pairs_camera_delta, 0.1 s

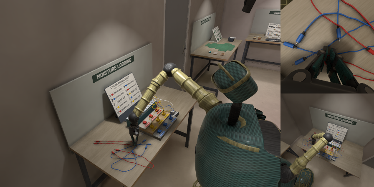R -44 411 1513, 4 95 32, -100 3 3, 9. Base. Camera 1166, -5 -85 -52

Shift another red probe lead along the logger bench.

position x=+0 y=+1 z=+0 grip=+9 | base forward=+0 left=+0 turn_left=+0.0
